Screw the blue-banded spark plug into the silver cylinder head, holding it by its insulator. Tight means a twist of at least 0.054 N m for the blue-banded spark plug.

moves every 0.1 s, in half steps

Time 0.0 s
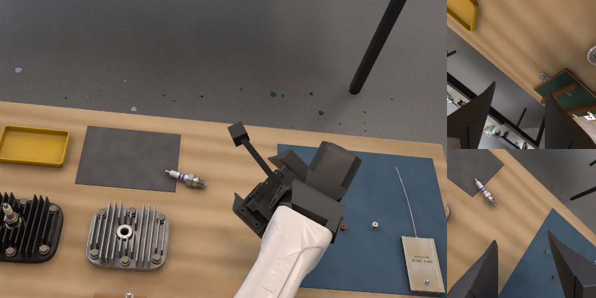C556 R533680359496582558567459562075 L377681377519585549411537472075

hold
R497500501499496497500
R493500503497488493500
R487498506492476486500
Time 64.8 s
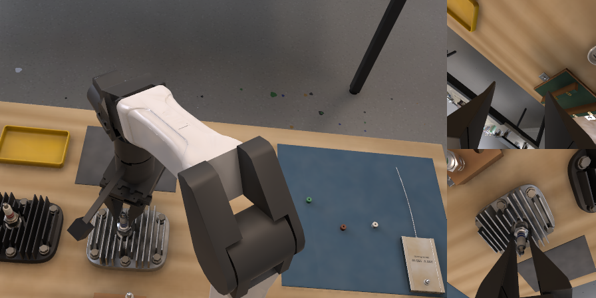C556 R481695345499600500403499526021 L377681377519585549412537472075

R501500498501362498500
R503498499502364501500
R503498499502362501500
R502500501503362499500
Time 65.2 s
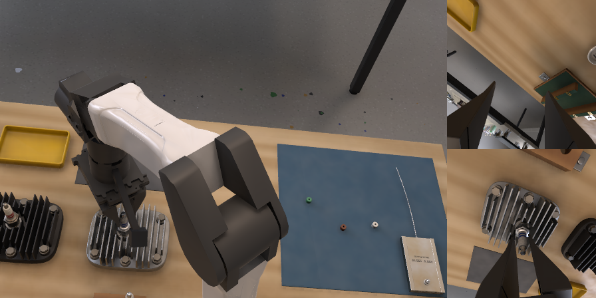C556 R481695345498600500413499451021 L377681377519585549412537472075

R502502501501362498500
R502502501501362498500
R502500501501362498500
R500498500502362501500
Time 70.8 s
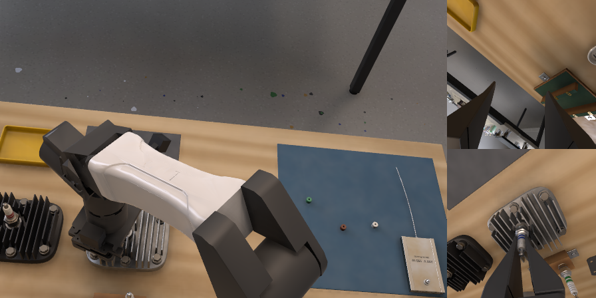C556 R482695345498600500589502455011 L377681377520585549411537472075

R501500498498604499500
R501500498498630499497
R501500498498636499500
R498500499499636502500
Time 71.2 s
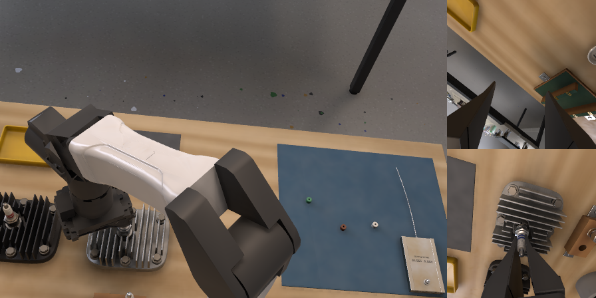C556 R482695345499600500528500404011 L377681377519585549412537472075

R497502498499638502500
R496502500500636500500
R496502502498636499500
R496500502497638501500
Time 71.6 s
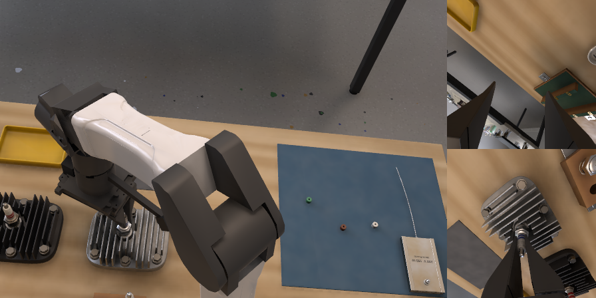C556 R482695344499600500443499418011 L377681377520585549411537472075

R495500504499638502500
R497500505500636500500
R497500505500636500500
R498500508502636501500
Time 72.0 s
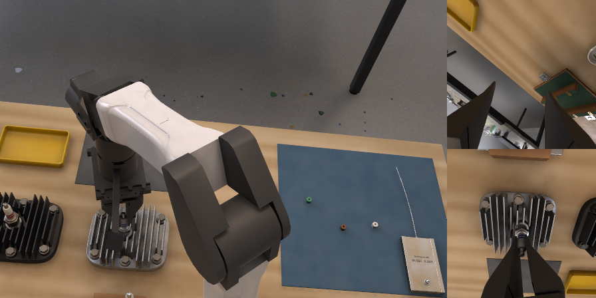C556 R481695344499600499402499481011 L377681377520585549411537472075

R499500506502638501500
R499500506500636500500
R500498507500636500500
R500498507500636500500
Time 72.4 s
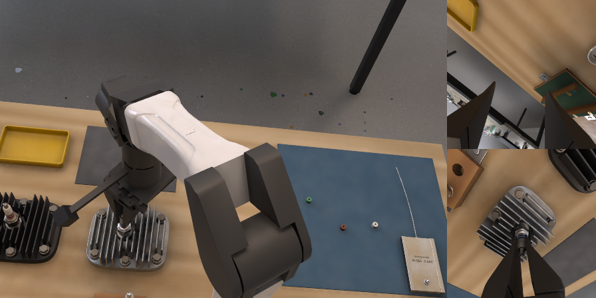C556 R481695345499600499432500573011 L377681377519585549411537472075

R501498505500628500500
R502500504501616498500
R504500505501576498500
hold
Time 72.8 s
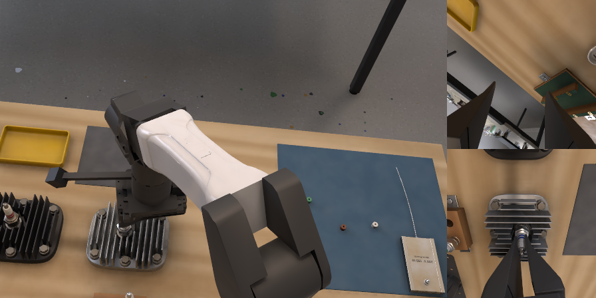C556 R481695345499600499488501599011 L377681377519585549411537472075

hold
R503498502503502499500
hold
hold
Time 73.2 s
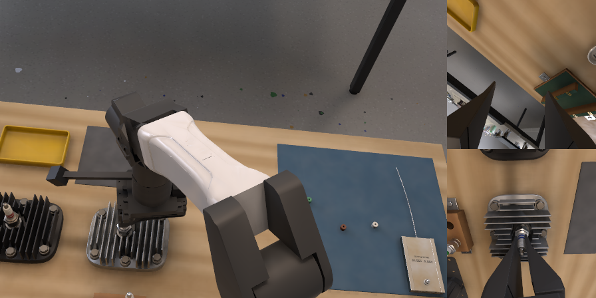C556 R481695345498600500489500599011 L377681377519585549411537472075

R501498503501460498510
R501498503503418499500
R502498501503384499500
R503500499504372498500
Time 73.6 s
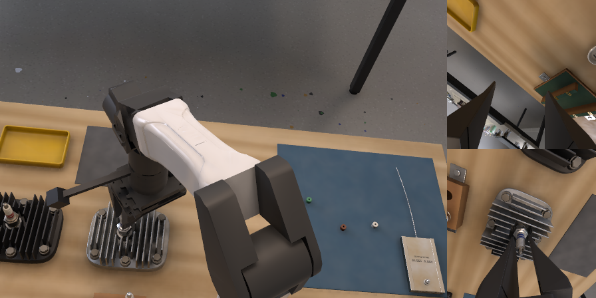C556 R481695345498600500440499580021 L377681377520585549412537472075

R503500499504364498500
R503502499501362498500
R503502499501364498500
R502502501503364499500
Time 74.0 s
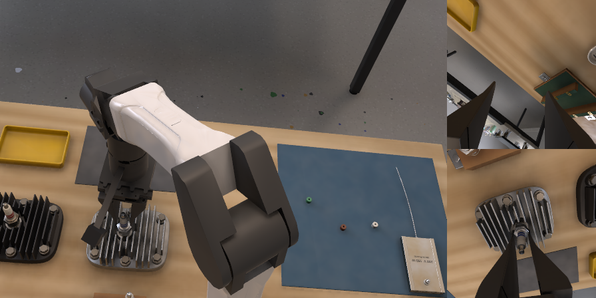C556 R481695345499600500400499504021 L377681377520585549412537472075

R501500498503362499500
R501500498501364498500
R503500499501364498500
R502498501502362501500
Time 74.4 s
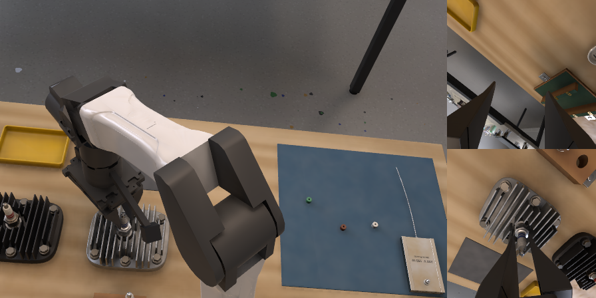C556 R481695345499600500434499424021 L377681377520585549411537472075

R502498501502362501500
R502500501503364499500
R502500501503364499500
R500500500503362499500
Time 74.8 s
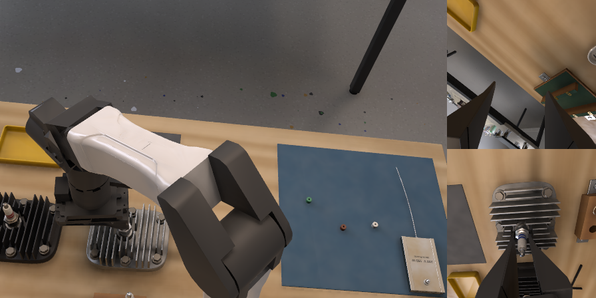C556 R482695345499600500518500402021 L377681377519585549411537472075

R500500500503364499500
R500502500503364499500
R499502502501370498500
R501502503501394498488
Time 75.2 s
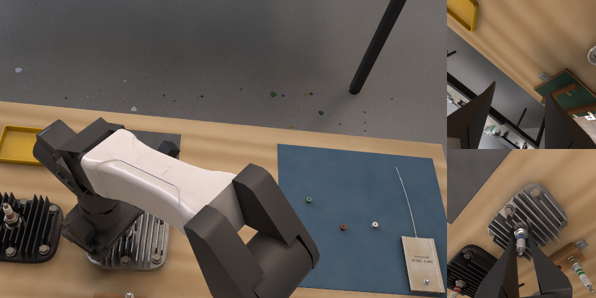C556 R482695345499600500586501449017 L377681377519585549412537472075

R500500500500466500500
R500500500499546502500
R502500501500604500500
R502500501498628499497
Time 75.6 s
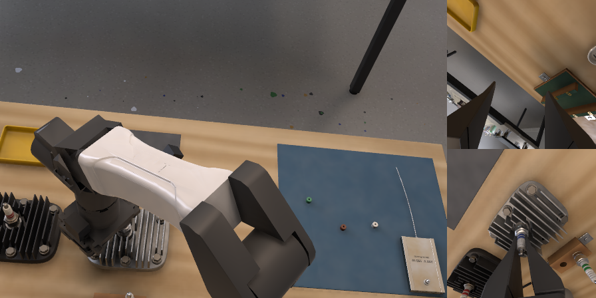C556 R482695345498600500567501426011 L377681377520585549411537472075

R502500501498636499500
R499498502498636499500
R499498502500638500500
R497498501500638500500
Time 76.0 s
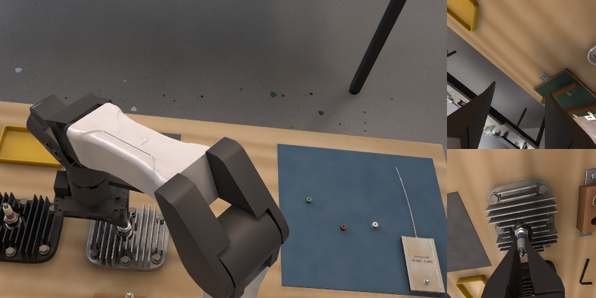C556 R482695345499600500495499400011 L377681377519585549412537472075

R496498502500636500500
R498498503498636499500
R498498503498638499500
R498498503500638500500
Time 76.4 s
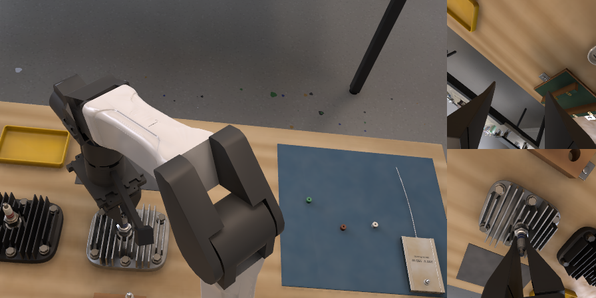C556 R481695345499600499413499451011 L377681377519585549412537472075

R498498503500636500500
R498498503500638500500
R500498504500636500500
R500498504500638500500
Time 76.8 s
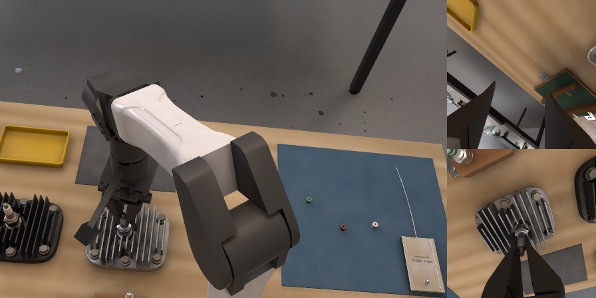C556 R481696345499600500406499535011 L377681377519585549411537472075

R499498502500640500500
R499500502500638500500
R499500502499630502500
R501500503499616502500
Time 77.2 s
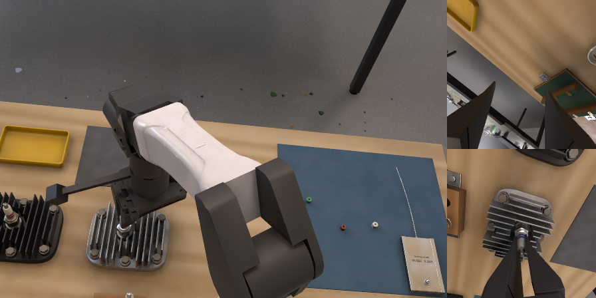C556 R481696345499600500467500594011 L377681377519585549411537472075

R499500502499574502500
R501500503502534501500
hold
hold
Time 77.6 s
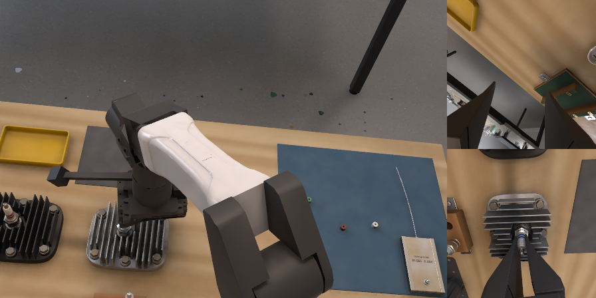C556 R481696345499600500490500599011 L377681377520585549411537472075

R499498502500472500510
R499498502501442498500
R500498500503406499500
R500500500502382501500
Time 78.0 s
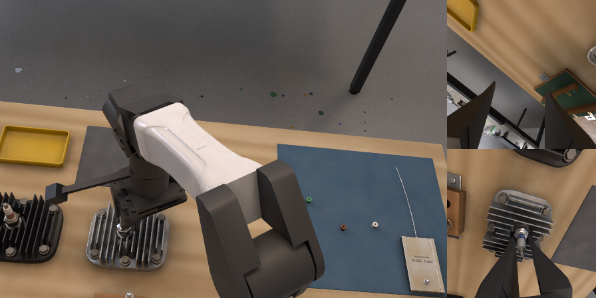C556 R481695345499600500450499587021 L377681377520585549411537472075

R502500501502366501500
R502500501503364499500
R503500499503364499500
R501500498501364498500
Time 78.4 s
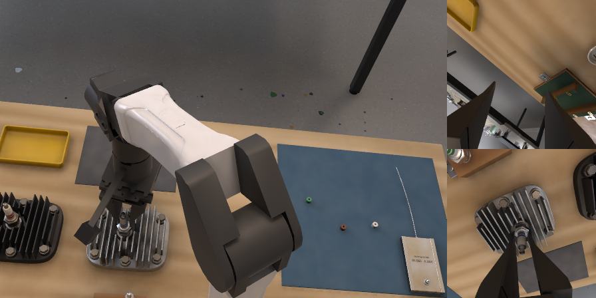C556 R481695345500600500401500515021 L377681377519585549412537472075

R503500499501362498500
R502500501503362499500
R502500501502364501500
R501500498501362498500
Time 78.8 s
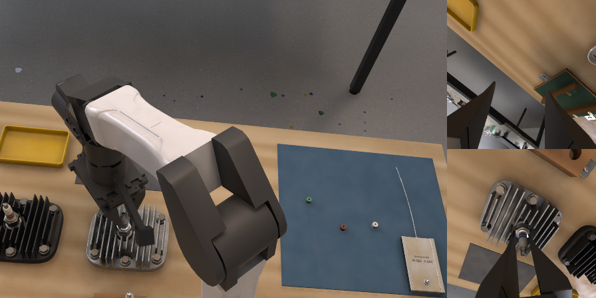C556 R482695345499600500425499434021 L377681377519585549412537472075

R500500500501360498500
R502500501503364499500
R502500501502384501500
R500500500500416500487
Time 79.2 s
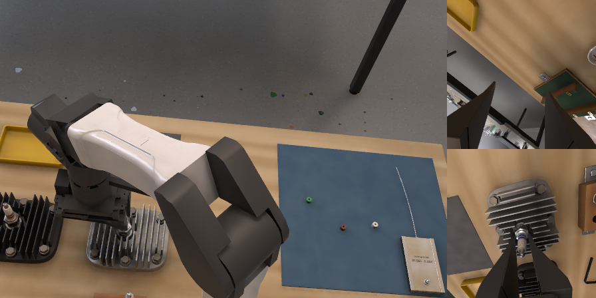C556 R482695345499600500497500400021 L377681377519585549412537472075

R500500500500474500500
R499500502500532500500
R499500502500586500500
R497500501500618500500
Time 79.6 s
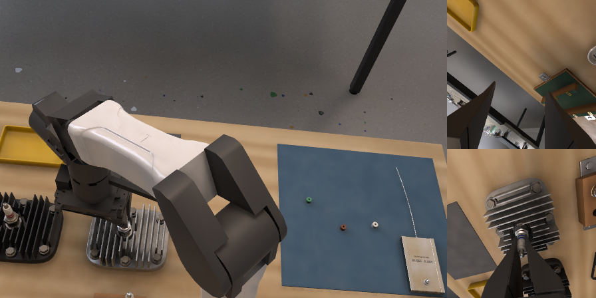C556 R482695345499600500471499404011 L377681377520585549411537472075

R497500501500632500496
R498500503500636500504
R498498503500636500500
R498498503499636502500
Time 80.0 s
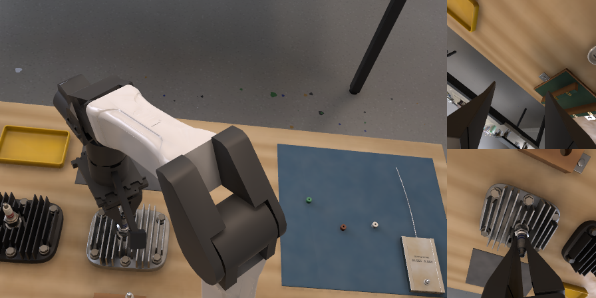C556 R482696344499600500408499461011 L377681377519585549412537472075

R498498503499638502500
R500498504500636500500
R501498505500636500500
R501500505500638500500
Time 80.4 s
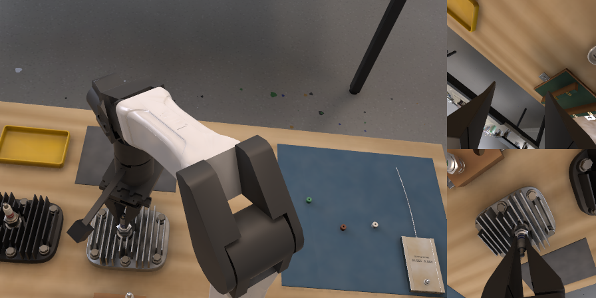C556 R481696345499600500407499537011 L377681377520585549411537472075

R502498504500638500500
R503498502498634499500
R502498501498618499500
R502498501500592500500
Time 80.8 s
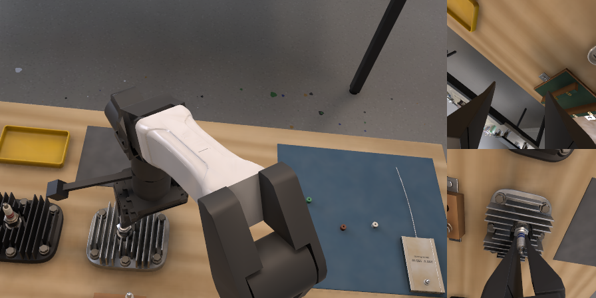C556 R482696345500600500472500596011 L377681377520585549412537472075

R502498501499556502500
hold
hold
R497498501500504500529
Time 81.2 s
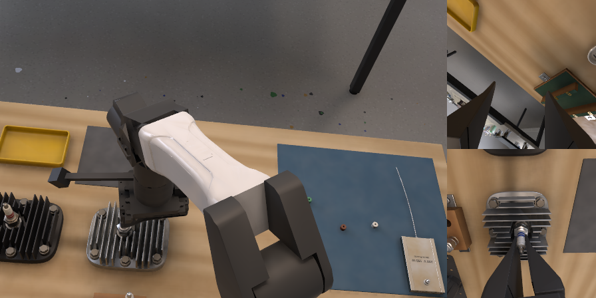C556 R482696345499600500488500599012 L377681377520585549412537472075

hold
hold
hold
R500496500
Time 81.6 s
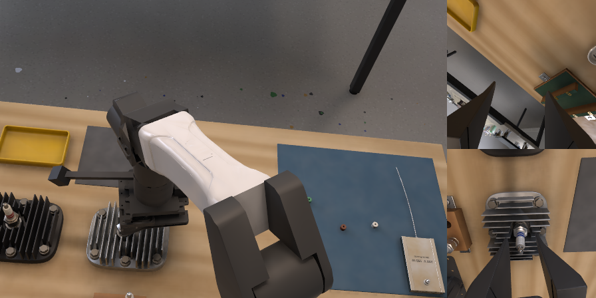C556 R482696345499600500489500599040 L377681377519585549412537472075

R500486500
R500476500
R501458498
R503440495503500502500
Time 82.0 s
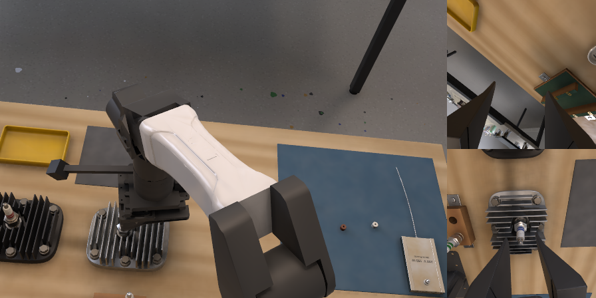C556 R482690345499600500489500599040 L377681377520585549411537472075

R506428490517492510500
R509424485532484520500
R513432482541476525500
R516444482545474525500
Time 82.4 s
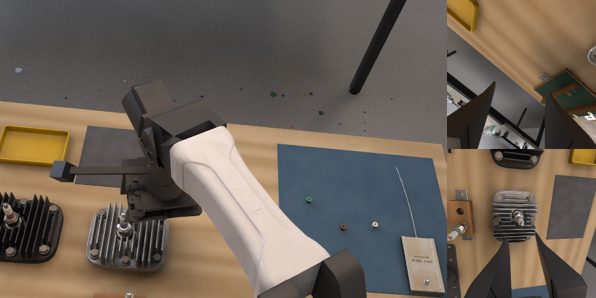C556 R484677343485597520480477595040 L377681377519585549412537472075

R514458481540478522500
R513470482532484520500
R511480486522488513500
R507486488514492508500
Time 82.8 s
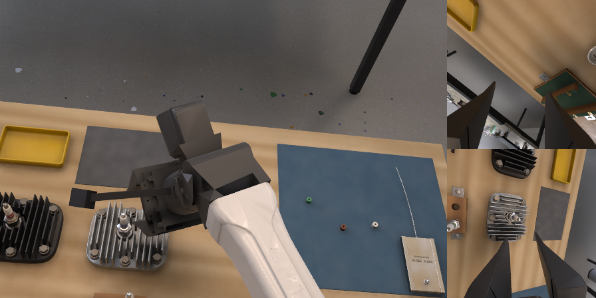C556 R486671340472589536475457587040 L377681377520585549411537472075

R504492493507496504500
R502496497503498502500
hold
hold
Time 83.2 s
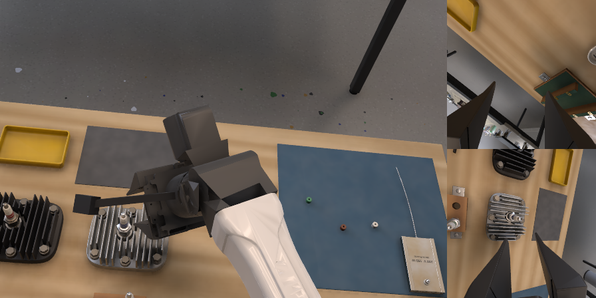C556 R487671339470588537474455586040 L377681377520585549411537472075

hold
hold
hold
hold
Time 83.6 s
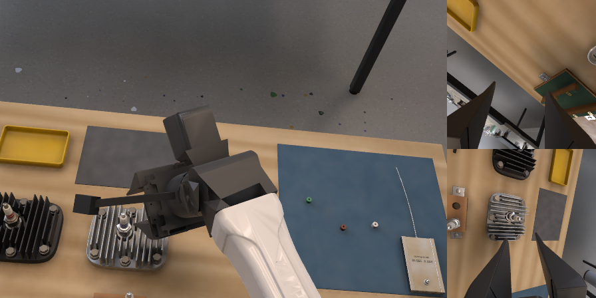C556 R487671339470588537474455586040 L377681377520585549411537472075

hold
hold
hold
hold
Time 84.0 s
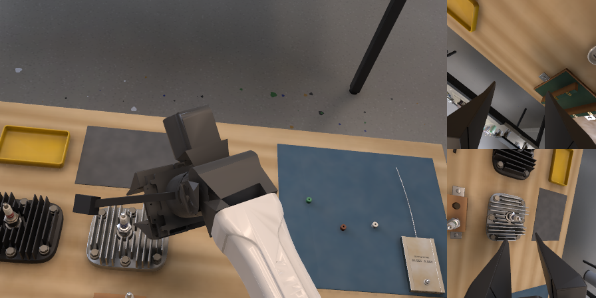C556 R487671339470588537474455586040 L377681377520585549411537472075

hold
hold
hold
hold
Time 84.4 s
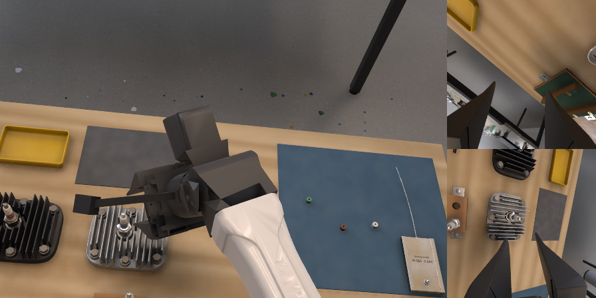C556 R487671339470588537474455586040 L377681377520585549412537472075

done
